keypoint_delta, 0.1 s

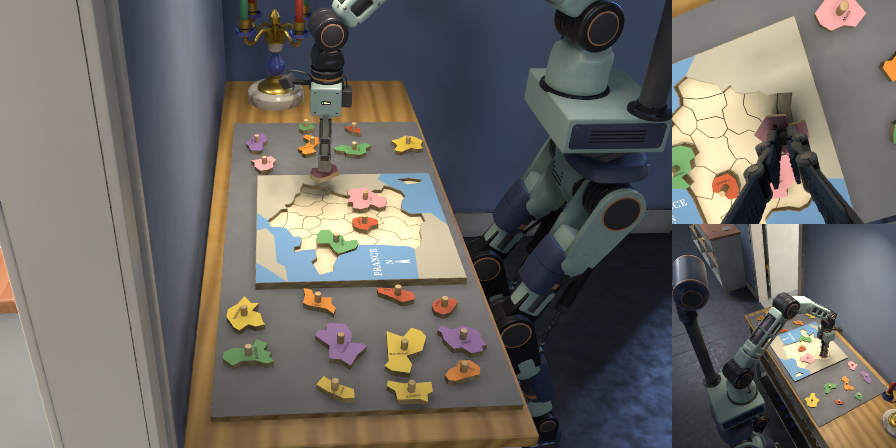R -2 751 1371, 0 100 0, 0 0 100, 10. Base. Camera 1650, 2 55 83, 100 -3 0

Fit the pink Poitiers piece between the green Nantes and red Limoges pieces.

R513500467508500509493500486
